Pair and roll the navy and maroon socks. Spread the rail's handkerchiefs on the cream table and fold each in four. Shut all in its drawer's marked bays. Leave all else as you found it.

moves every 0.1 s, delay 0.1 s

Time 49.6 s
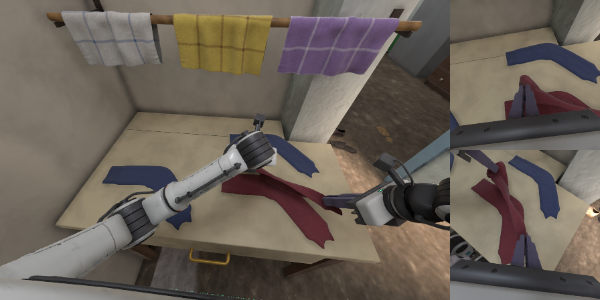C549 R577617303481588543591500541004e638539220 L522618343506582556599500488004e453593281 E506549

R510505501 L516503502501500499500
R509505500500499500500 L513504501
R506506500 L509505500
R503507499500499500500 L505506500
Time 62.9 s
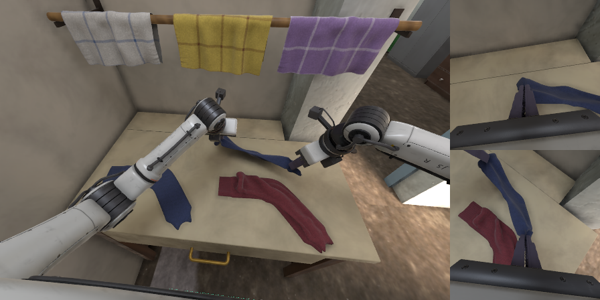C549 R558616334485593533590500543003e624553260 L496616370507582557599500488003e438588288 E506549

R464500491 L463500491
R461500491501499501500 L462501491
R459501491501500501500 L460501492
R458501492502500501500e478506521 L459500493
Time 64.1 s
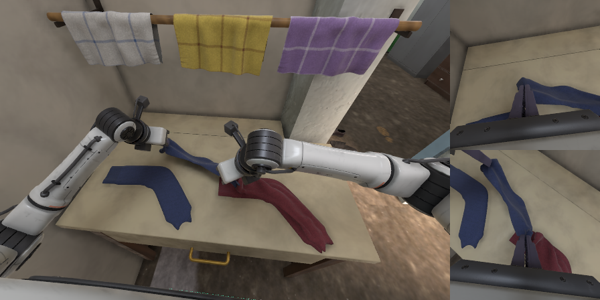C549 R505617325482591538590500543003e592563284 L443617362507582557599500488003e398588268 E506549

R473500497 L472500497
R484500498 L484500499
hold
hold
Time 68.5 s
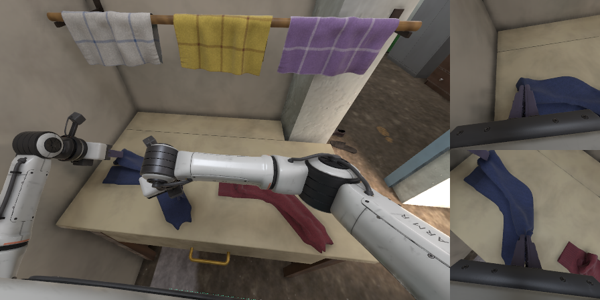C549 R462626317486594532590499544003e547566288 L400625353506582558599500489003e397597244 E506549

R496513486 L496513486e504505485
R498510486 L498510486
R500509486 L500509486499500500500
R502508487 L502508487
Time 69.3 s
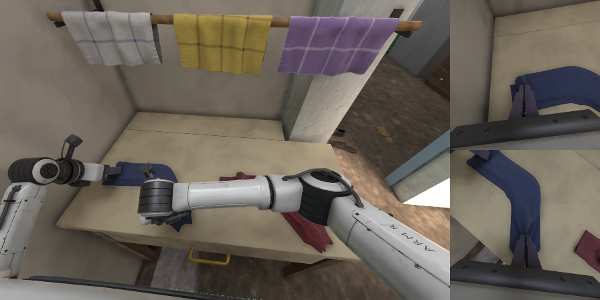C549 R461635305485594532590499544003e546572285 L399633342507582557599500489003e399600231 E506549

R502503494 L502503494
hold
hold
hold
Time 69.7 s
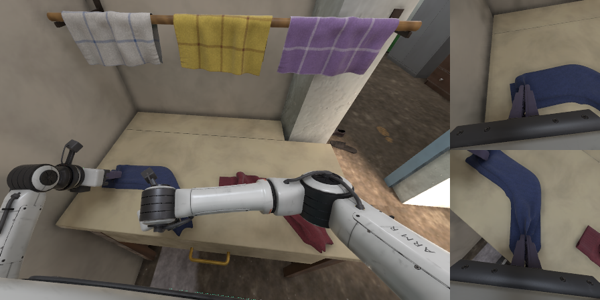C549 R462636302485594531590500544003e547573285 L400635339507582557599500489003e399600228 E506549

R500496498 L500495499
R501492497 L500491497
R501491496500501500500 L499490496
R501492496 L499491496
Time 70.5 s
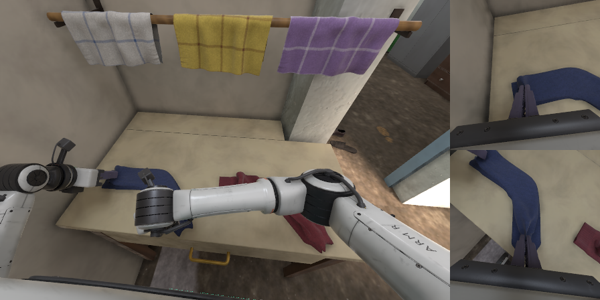C549 R463632299486594531590500543003e547572285 L400631336507582557599500488003e398599226 E506549

R502509497 L502510494
R502509497 L502510495
R501506499 L501506497
R500502500
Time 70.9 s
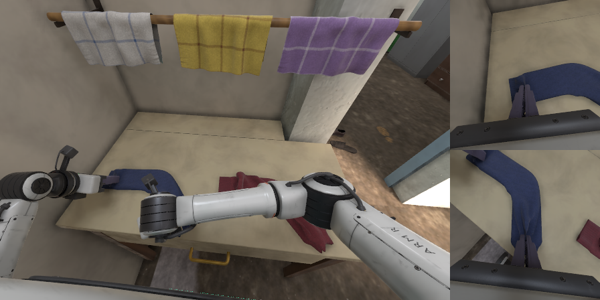C549 R464636298486594531590500543003e548574284 L401635333507582557599500488003e400600223 E506549

L500501500
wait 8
R500501500500500500510 L499500500500500500510
L498500500
L497501501
R500501500500500500521 L496501501500500500519
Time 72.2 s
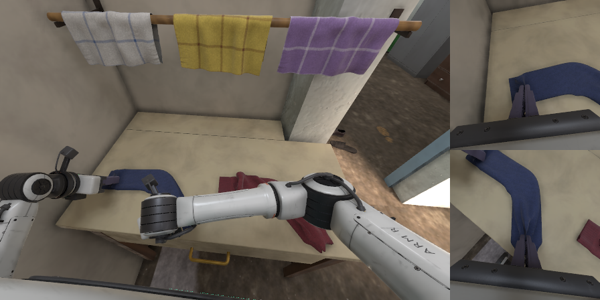C549 R463636298485594531590500543003e548574284 L400635333507582557599500488003e400600222 E506549

L496501501
R500501501500500500509 L496501500500499500509
L495501500
R500501500500500500509 L496501500499500501508
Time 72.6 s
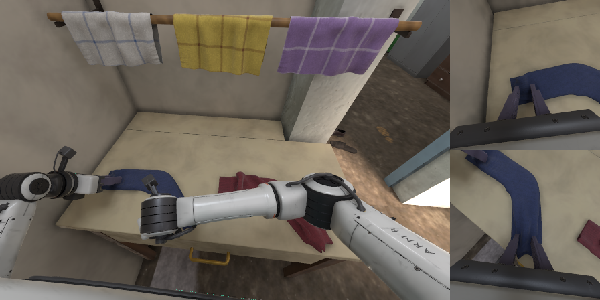C549 R463636298485594531590500543033e548574284 L399635334507582557599500489030e399600222 E506549

L496501501
R500501500500500500506 L496501501500500500505
hold
L497501500
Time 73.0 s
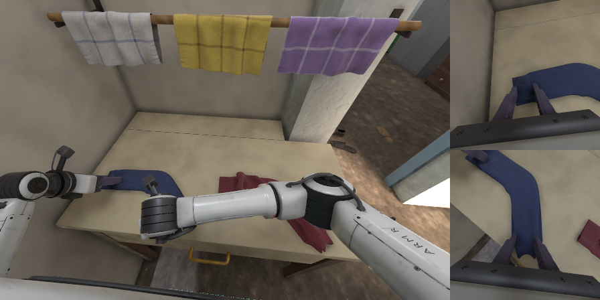C549 R463636298485594531590500543048e548574284 L397635334506582557599500489043e398599223 E506549

R500501501
hold
hold
R501490501 L501490500
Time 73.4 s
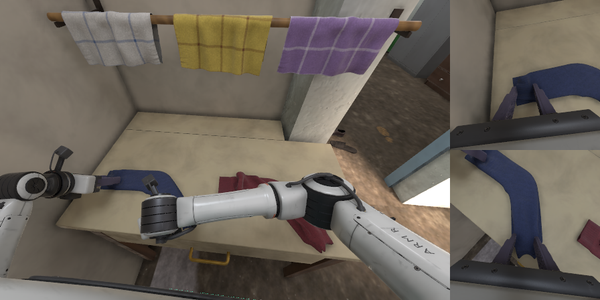C549 R463636298485594531590500543048e548574284 L396635334506582557599500489043e398599223 E506549

R503478501 L503478500
R504471501 L504470501
R506472500499500500500 L505470500
R508480501499502500500 L507478499500502500500
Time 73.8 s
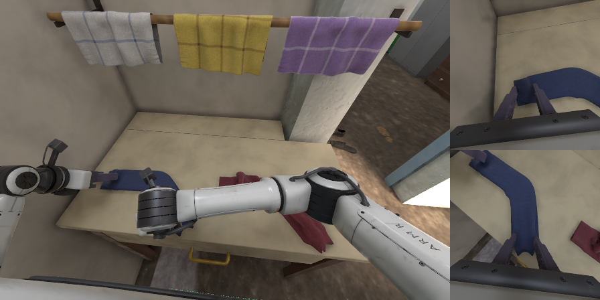C549 R465628298485594531590500543048e549571286 L397627334506582557599500489043e396598224 E506549

R510489500498505500500 L508487499500505500500
R513495500497510500500 L510492499500507500500
R515499499497514500497 L512495498500509500500
R519501499496515501500 L514496497500511499500
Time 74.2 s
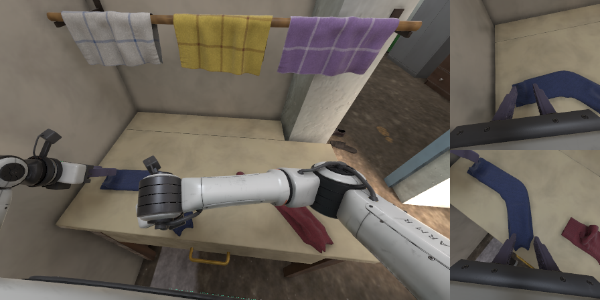C549 R469622298487595529594502535048e551570287 L401620333509582556599501483043e393596226 E506549

R522501499496516501500e514500501 L515496496500512499500
R525501497496516501500e517493505 L517497496500512500500e498498502
R528501496496517501500e520492505 L519497495500513500500
R532501497495517501500e524495503 L521497494500513500500
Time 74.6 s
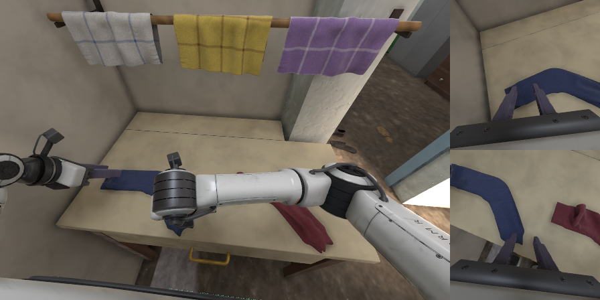C549 R479622297492596526599505512045e557570288 L407619331519582554594500466043e392595227 E506549

R534501496495517501497e526493502 L522497494500513500500
R537501495495518501500e530496499 L524498494500513500500
R540502495495518501500e533502494 L525498493500513500500
R544503494495518500500e538498494 L526498492500512500500
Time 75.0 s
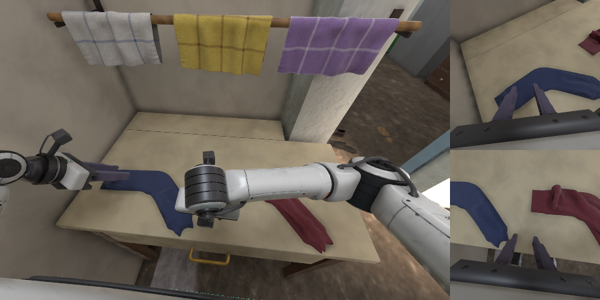C549 R494623295497598521599507484042e570568288 L417617329530582549585501448043e390593227 E506549

R546502493495517500500e541491493 L528498492500512499500
R547502493496517501500e544495487 L529498492499513499500
R549503493496517501496e546499481 L530499492499513500500
R551504492495517500500 L530499492500512500500
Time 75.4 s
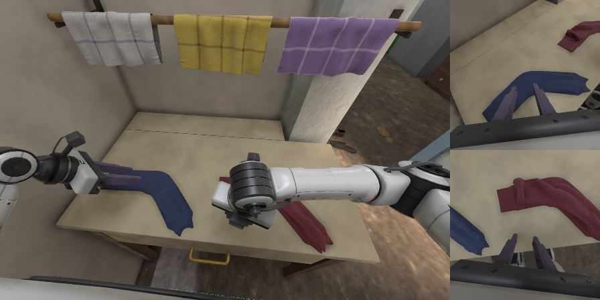C549 R514624292500599515591507458042e589566284 L429617325539582542574500432043e389593230 E506549

R552503492495516500495 L530499491500512500500
R552504492496515501500 L530499491500511500500
R551504493496515501500 L530499491500511500500
R550504492496514500500 L529499491500510499500
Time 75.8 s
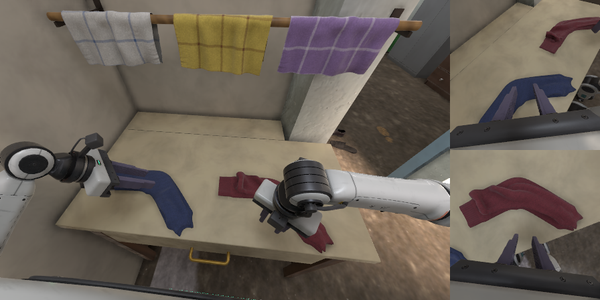C549 R537625289501600509577505437037e610565270 L443616321545582534560500420043e389593234 E506549

R548504492496513500500 L528500492500509499500e507504510
R546504493497512500500 L527500492500509500500e508505511
R544504494497511500500 L526500492500508500500
R540503494497510501497 L523500493500507500500
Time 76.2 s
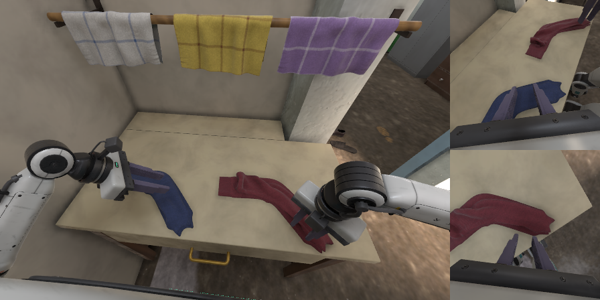C549 R558627285501600503562502422037e626559253 L455616317550582528548500412043e392594239 E506549

R534503495498508500500 L519500494500506500500
R520502497499505500497 L511500497500504499500
R507501499500502500497
L500500500
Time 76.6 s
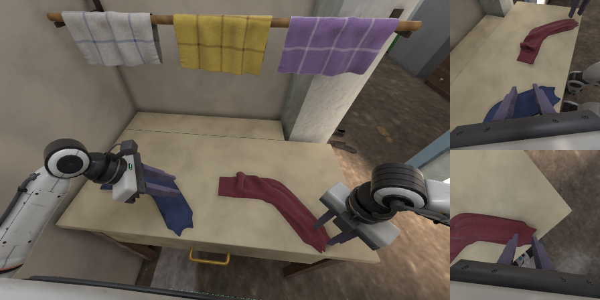C549 R572628283500600500553500415035e633553240 L463616315552582523540500408043e393595242 E506549

hold
hold
hold
R499503499
R499507498
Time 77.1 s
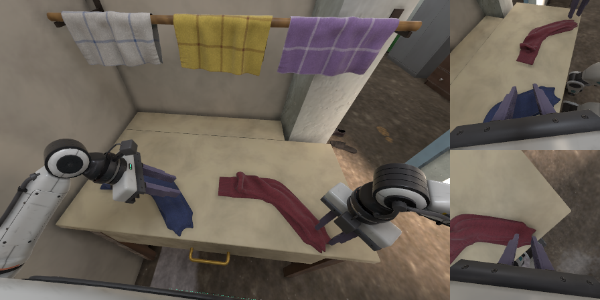C549 R572628283500600500552500415034e633553240 L464616315553582523540500408043e393595242 E506549

R499510498
R499511498
R499510498499500500500
R499508498
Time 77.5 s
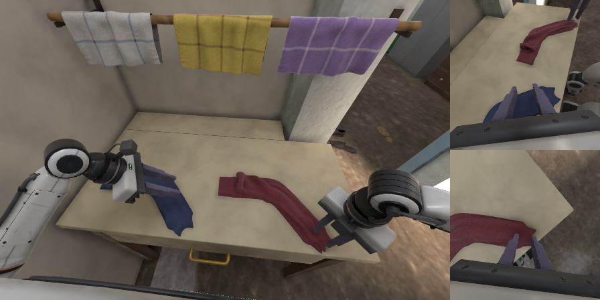C549 R572632282500600500552500415034e633554240 L463616315553582523540500408043e393595242 E506549

R499505499
hold
hold
hold
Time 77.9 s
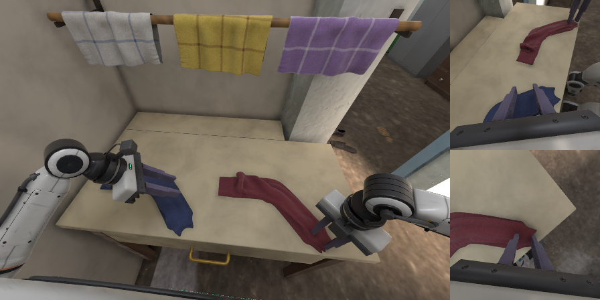C549 R571634282500600499552499415034e632555240 L463616315553582523540500408043e393595242 E506549

hold
R500501500
R500502500
R500503500
R500504500
R500504500
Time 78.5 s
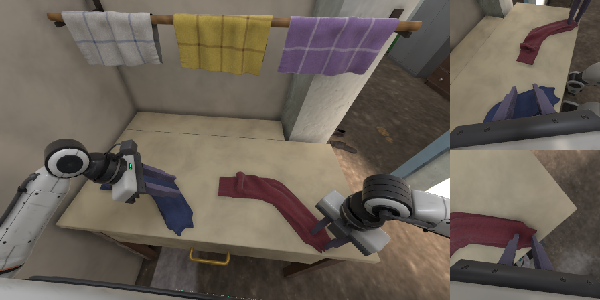C549 R571635282500600499552499415034e632556240 L463616315553582523540500408043e393595242 E506549

R500503500
R500503500
R500503500
R500503500
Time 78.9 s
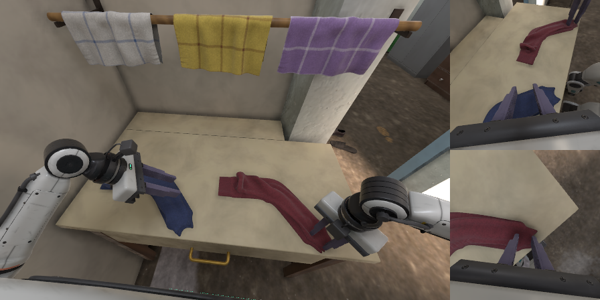C549 R571637282500600499552499415034e632556240 L463616315553582523540500408043e393595242 E506549

R500504500
R500505500
R500500500
hold
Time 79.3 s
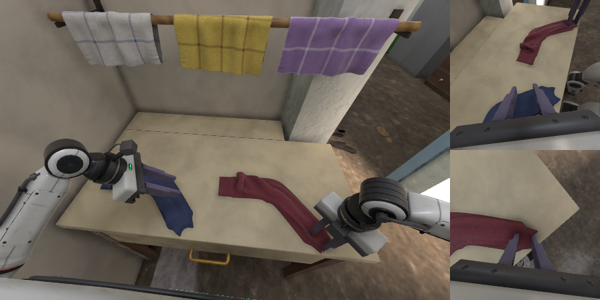C549 R571637282500600500552500415034e632556240 L464616315553582523540500408043e394595242 E506549

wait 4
R500502500
R500502500500500500495
R500502500
R499502501500500500490
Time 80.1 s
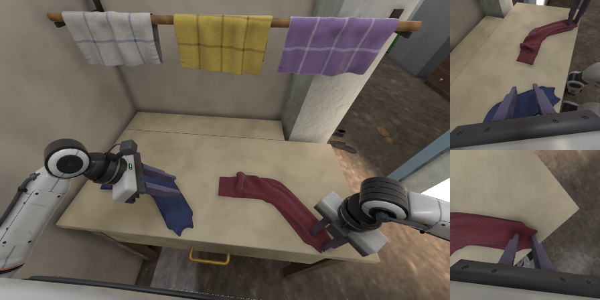C549 R571637282500600500552500415034e632556240 L464616315553582523540500408043e394595242 E506549

R499502502
R499502501500500500494
R499502502
R499502502499500500496
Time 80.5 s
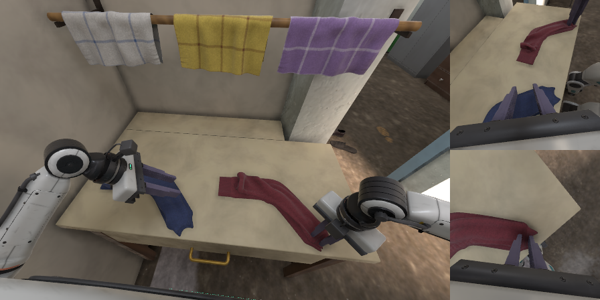C549 R571637283500600500552500415018e632557240 L464616315553582523540500408043e394595242 E506549

R499502502
R499502502500500500495
R499502502
R499502502500500500497
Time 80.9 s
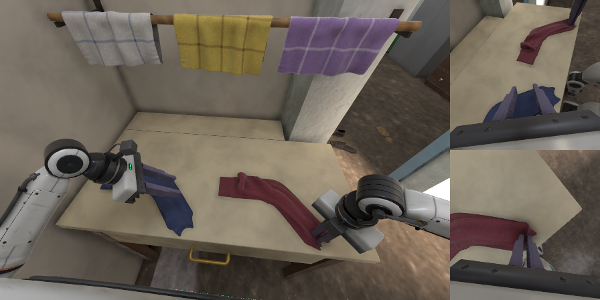C549 R570637284500600500553500415009e631557241 L464616315553582523540500408043e394595242 E506549

hold
R499502502
R498502503
hold
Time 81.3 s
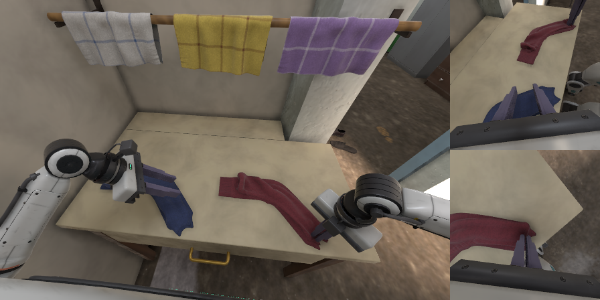C549 R570637284500600500553500415004e631557242 L464616315553582523540500408043e394595242 E506549

hold
R500502501
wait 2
R499499501498500498500
R499494502496500497500
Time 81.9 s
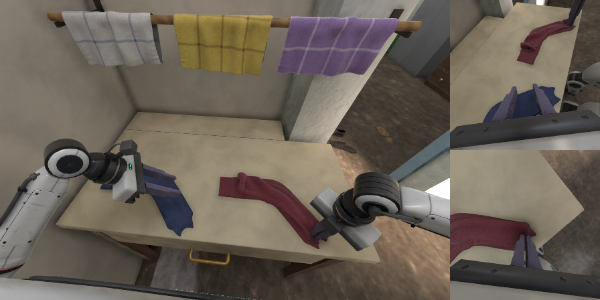C549 R570637285500600499553499415004e631558243 L464616315553582523540500408043e394595242 E506549

R499490503494500497500
R499488503494500496500
R498489502495500496500
R499491502496501497500
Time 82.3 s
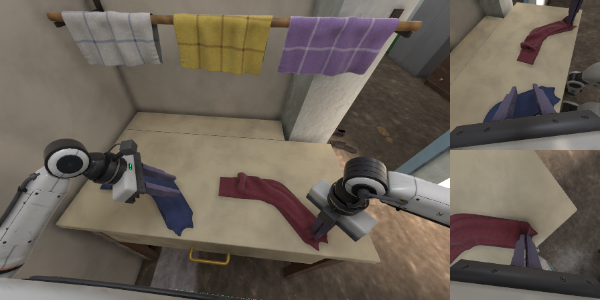C549 R569633286506599491552490415004e628559249 L463616315553582523540500408043e393595242 E506549

R499494501497500499500
hold
hold
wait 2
R499500502497500497500
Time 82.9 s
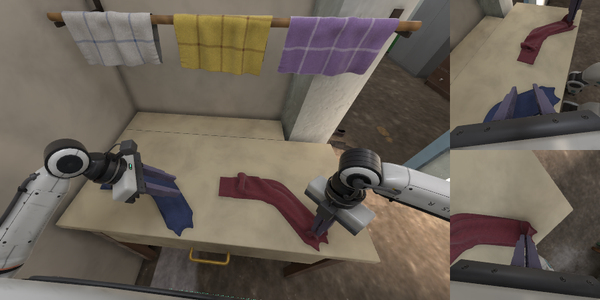C549 R569631286507599488552486416004e626559252 L463616315553582523540500408043e393595242 E506549

R498501505493501495500
R496502507490501493500
R496503506488500492500e477502531
R496504505488500493500e478496530
